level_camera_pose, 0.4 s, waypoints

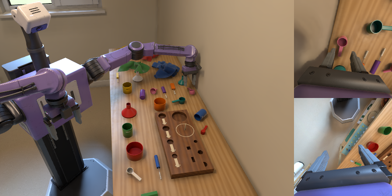R -302 571 559, 0 100 0, 63 0 78, 94. L 277 782 1168, 5 98 -19, -96 0 -27, 48. Base. Camera 844, 0 61 79, 100 0 0
R425643390500600500563500578094 L569696542505598481404500473048 B500500500

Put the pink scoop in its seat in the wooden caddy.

L568705542505598482403500477048
